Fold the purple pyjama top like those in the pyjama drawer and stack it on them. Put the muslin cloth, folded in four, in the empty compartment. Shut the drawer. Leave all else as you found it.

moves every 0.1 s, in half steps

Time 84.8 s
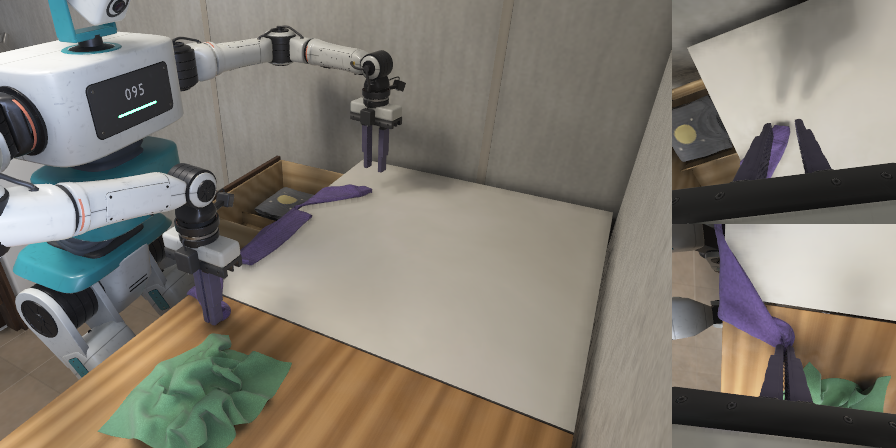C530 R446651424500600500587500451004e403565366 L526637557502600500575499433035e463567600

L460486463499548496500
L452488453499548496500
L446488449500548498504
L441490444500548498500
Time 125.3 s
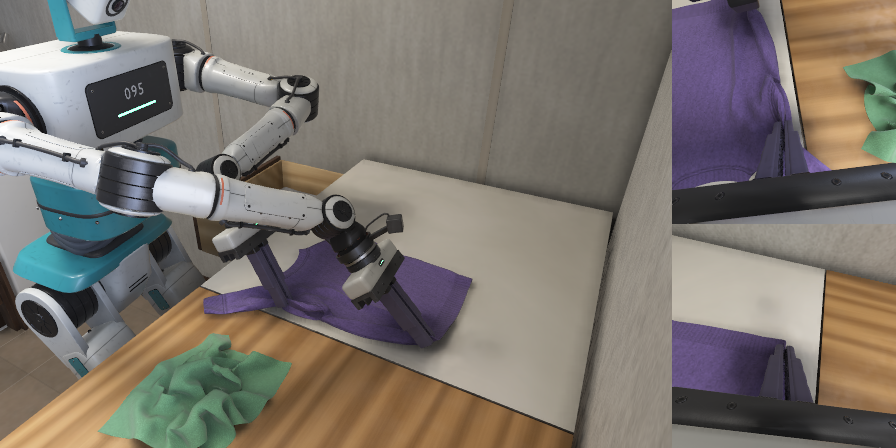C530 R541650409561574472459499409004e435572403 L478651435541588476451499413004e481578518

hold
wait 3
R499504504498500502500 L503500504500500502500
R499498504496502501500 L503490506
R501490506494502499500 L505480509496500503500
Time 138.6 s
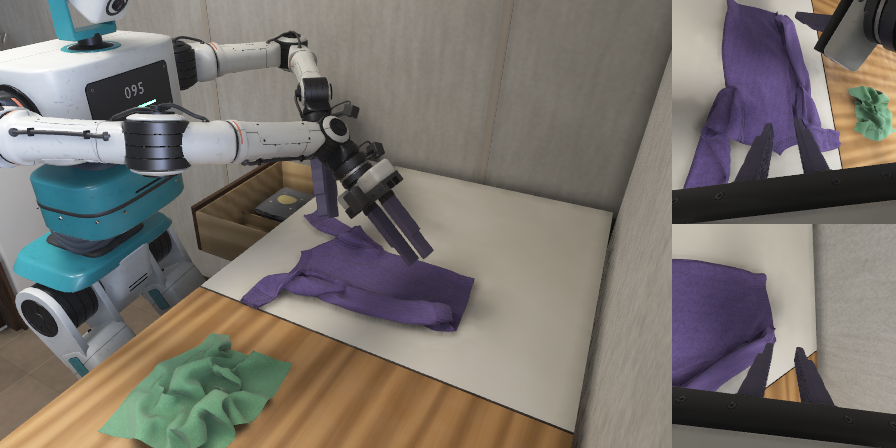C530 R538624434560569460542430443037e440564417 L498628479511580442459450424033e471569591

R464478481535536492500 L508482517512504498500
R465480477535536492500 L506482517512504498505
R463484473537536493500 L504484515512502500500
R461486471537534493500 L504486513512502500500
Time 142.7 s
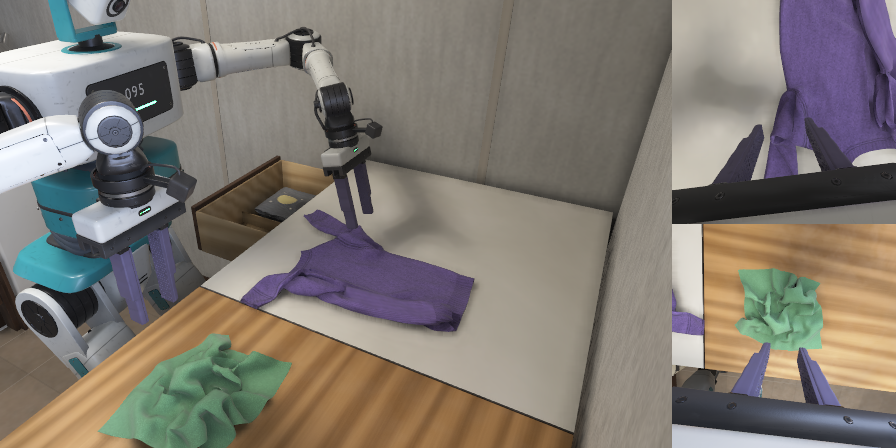C530 R439613386500600500451500413043e373562355 L515639493521597488452499412065e481564573

L500508500502500500500
L500518502
L500530502
L500538502
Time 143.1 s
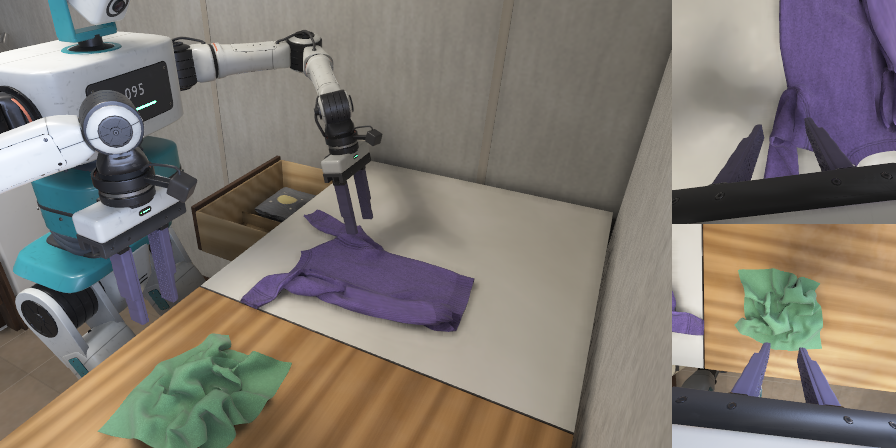C530 R439613386500600500451500413043e373562355 L515644494521597489452500412065e481565573

L500540500
L500540500
L500532500
L500522502
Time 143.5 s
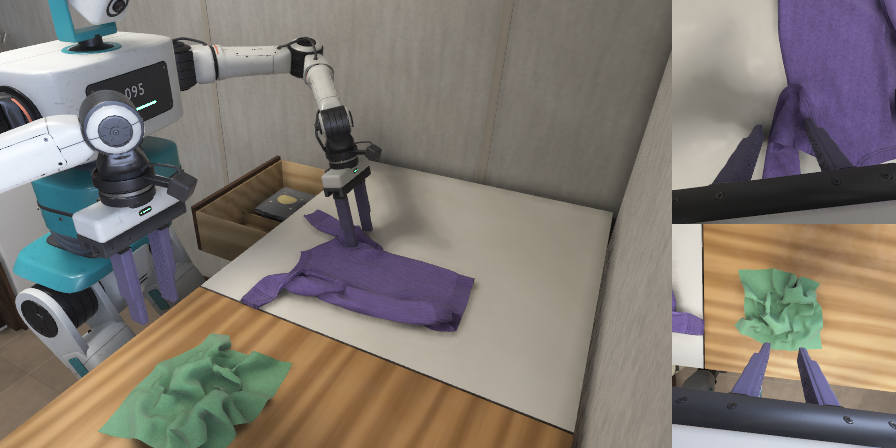C530 R439613386500600500451500413043e373562355 L515651493521597488452500412064e481569572

L500512502
hold
hold
L498510500502500498490
L497510496504500499483
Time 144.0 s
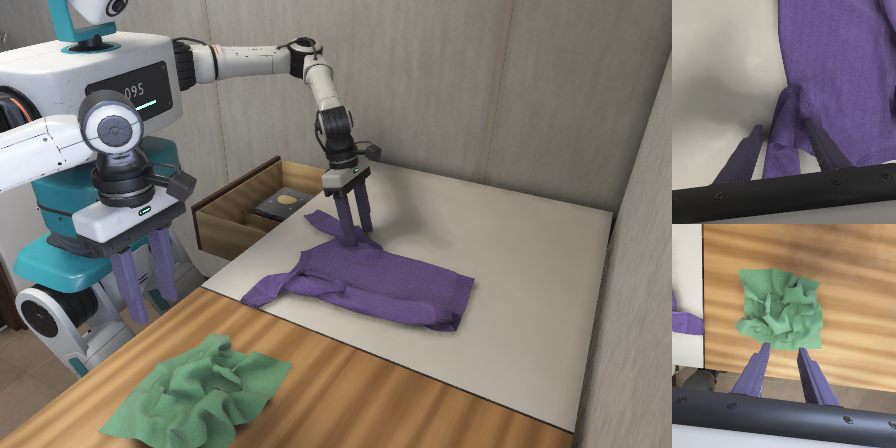C530 R439613386500600500451500413043e373562355 L515651493521597487452499412064e481569572

L495510493
L495510495502500500475
L494510497
L496510499502500500492
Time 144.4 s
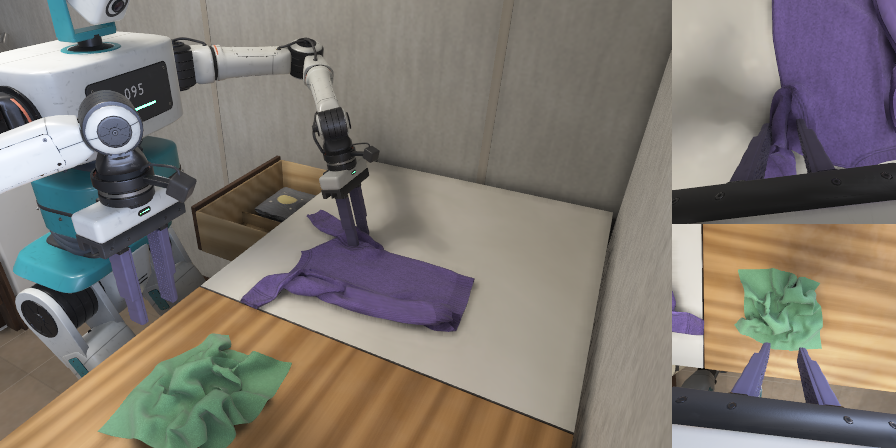C530 R439613386500600500451500413043e373562355 L514651492522597488452500413039e482569571

L495510495
L495510495504500501492
L493510495e503498490
L492510497502500500492e503494492
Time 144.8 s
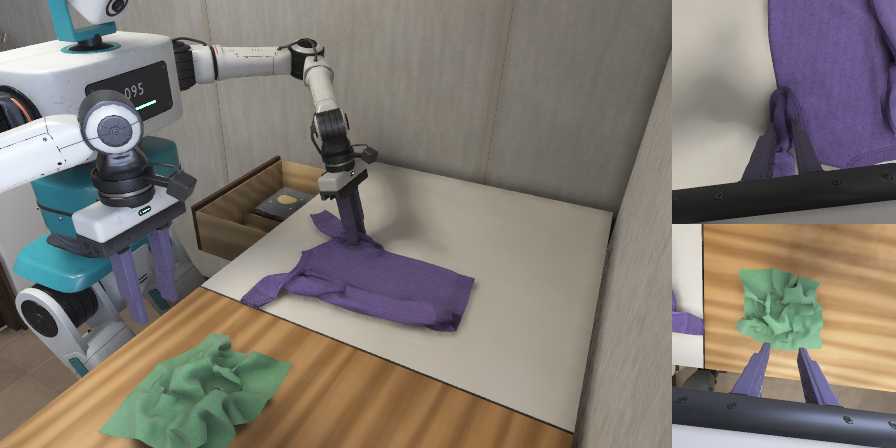C530 R439613386500600500451500413043e373562355 L513651490522597489451501413024e482569569

L493510495
L495510495502500502493
L495510493
L495510495500500500495
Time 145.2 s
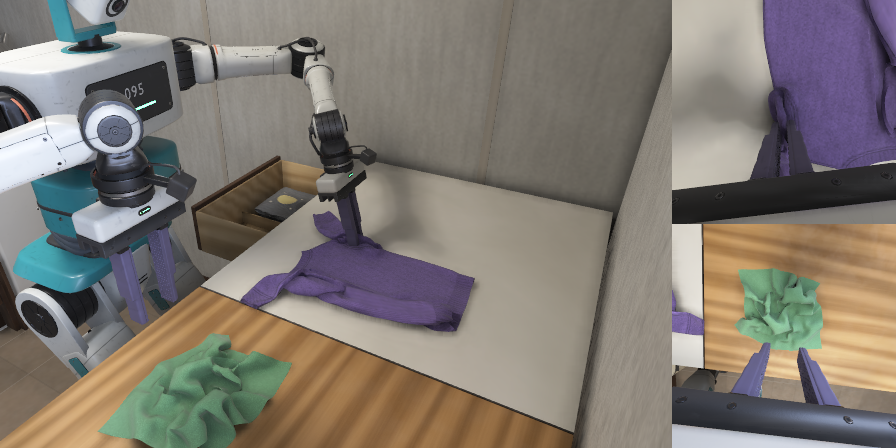C530 R439613386500600500451500413043e373562355 L513652489522597489451501413011e483568568

L493510493500500500495
L493510495
hold
L496510499
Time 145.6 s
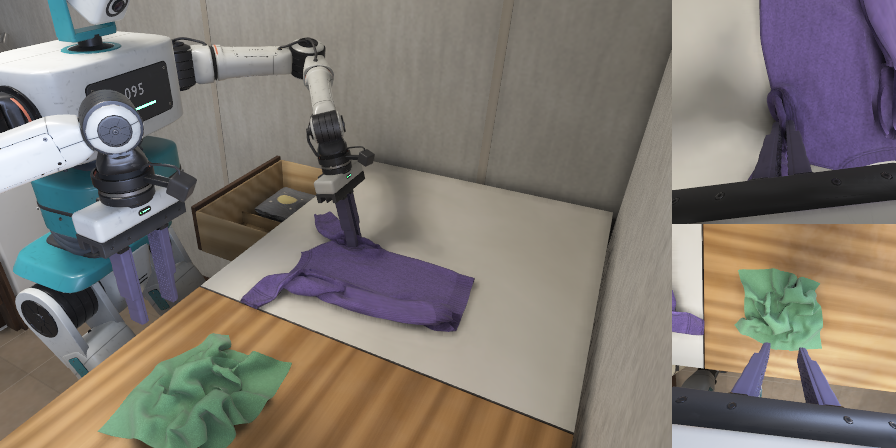C530 R439613386500600500451500413043e373562355 L512651488522597488451501413008e483568567

hold
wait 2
L496502499504500501500
L494492497508500499500
L493480493513500496500
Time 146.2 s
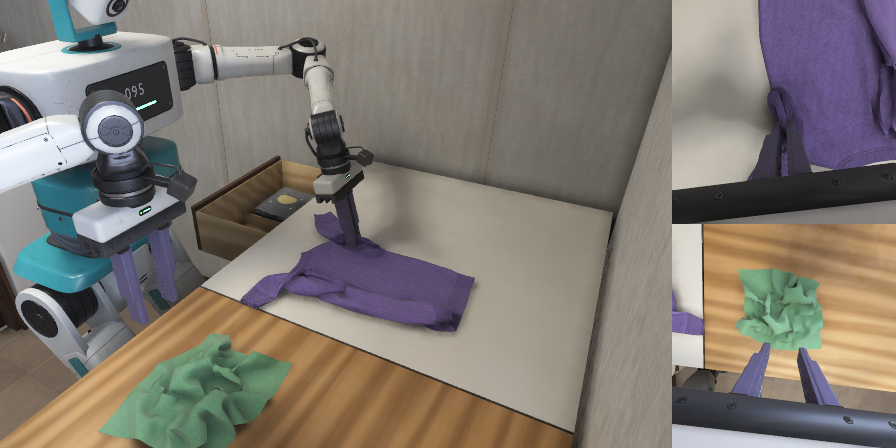C530 R439613386500600500451500413043e373562355 L511651487523597491451503413008e484568565

L493470491515500494500
L493470489517500492500
L492476485519500490500
L490480481520500488500
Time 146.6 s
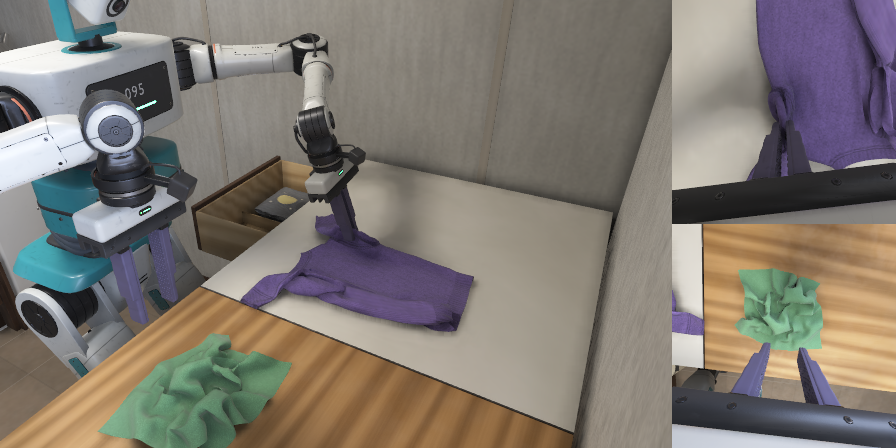C530 R439613386500600500451500413043e373562355 L510645485528596503452517414008e486564556

L489482478522500489500
L487484476524500489500
L485486474524500487500
L485490474522500487500
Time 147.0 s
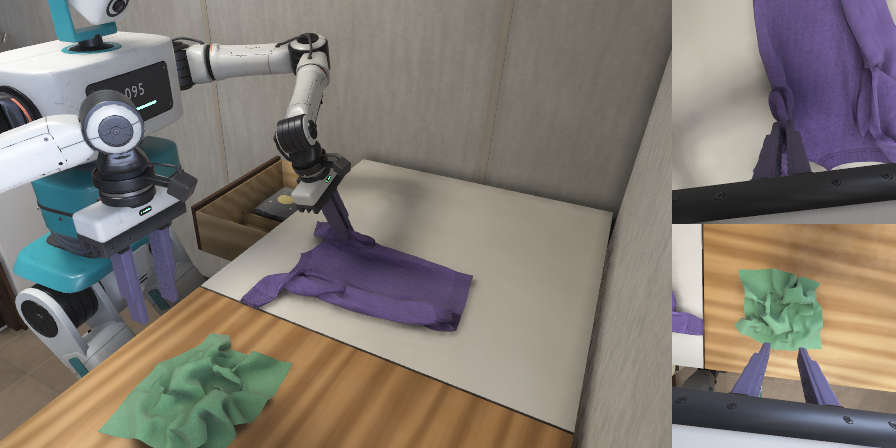C530 R439613386500600500451500413043e373562355 L507641479537591519454535418008e486561539

L487496476522500487500
L487502476524500487500
L487508476524500487500
L487512476522500487500
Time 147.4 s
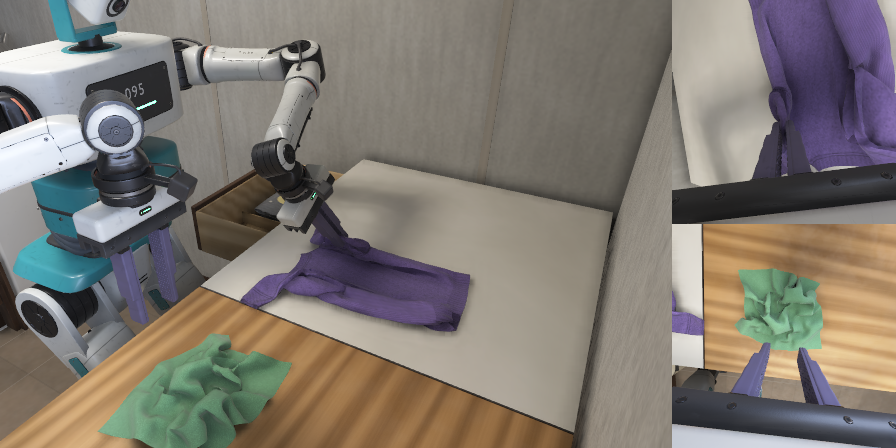C530 R439613386500600500451500413043e373562355 L504642474545582534459553426008e483562522

L487512476522502487500
L487514478522502487500
L487516478522500489500
L489516478522500489500
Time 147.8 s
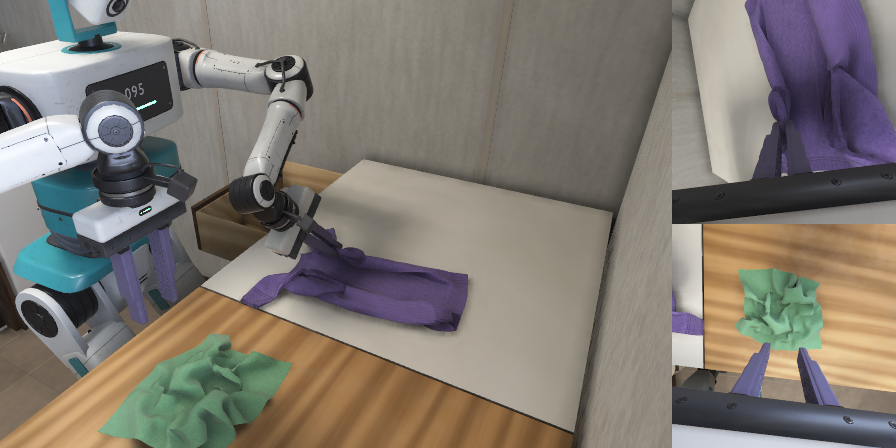C530 R439613386500600500451500413043e373562355 L501644469552571547464568436008e476567506

L488518480522502489500
L490516485517502490500
L493510489511500493500
L499506494504500497500
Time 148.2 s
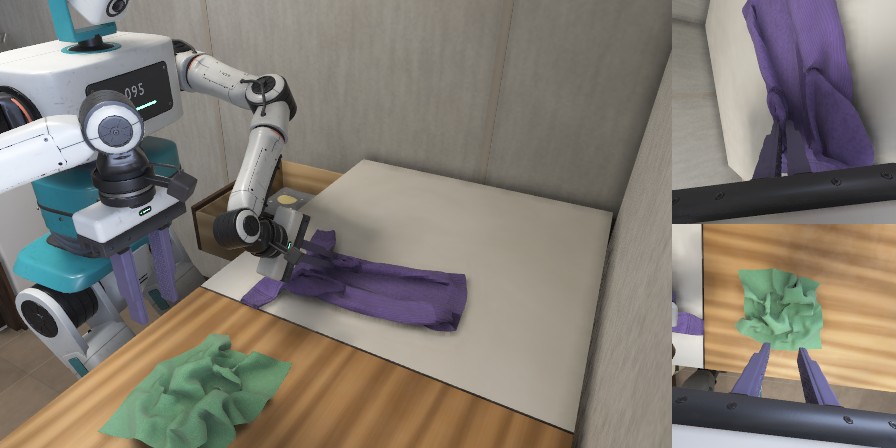C530 R439613386500600500451500413043e373562355 L499648466557561555469578446008e469573495

hold
hold
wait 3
L500500500500500500518
hold
